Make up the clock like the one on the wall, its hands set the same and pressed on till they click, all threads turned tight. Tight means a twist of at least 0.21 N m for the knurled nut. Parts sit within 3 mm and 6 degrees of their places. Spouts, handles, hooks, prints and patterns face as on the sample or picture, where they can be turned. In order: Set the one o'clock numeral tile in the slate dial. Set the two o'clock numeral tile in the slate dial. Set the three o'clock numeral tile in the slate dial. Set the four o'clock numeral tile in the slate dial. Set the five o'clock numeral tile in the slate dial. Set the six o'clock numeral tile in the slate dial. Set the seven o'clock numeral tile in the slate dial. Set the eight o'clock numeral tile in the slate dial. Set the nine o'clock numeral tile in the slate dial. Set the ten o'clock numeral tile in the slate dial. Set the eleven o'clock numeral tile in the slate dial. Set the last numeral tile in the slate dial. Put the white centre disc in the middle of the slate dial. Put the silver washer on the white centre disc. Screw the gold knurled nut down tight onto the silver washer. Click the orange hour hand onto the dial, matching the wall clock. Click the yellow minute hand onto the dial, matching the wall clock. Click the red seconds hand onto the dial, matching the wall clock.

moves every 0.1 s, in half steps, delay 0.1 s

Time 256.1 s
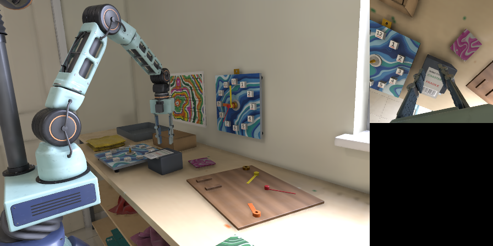C510 R476570532500600501598500480040e438454467

R619502442498454499500
R622500445500454500500
R621500449500454500500
R624500449500452497500
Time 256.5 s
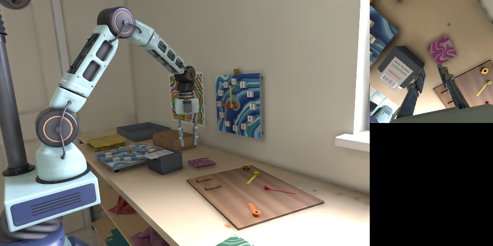C510 R502570520499600500599501515040e450458462

R623502453500452497500
R626500456501452498500
R628504457501454498500
R624506462500454497500
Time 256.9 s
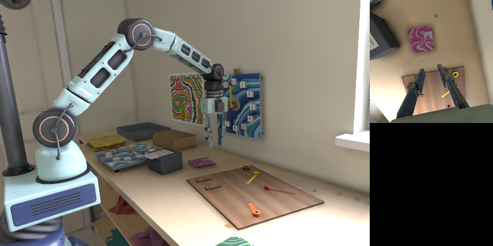C510 R527570511499600500589500545040e465467458

R615520467500458497500
R596540475500468497500
R566554482500480497500
R538560492500488497500
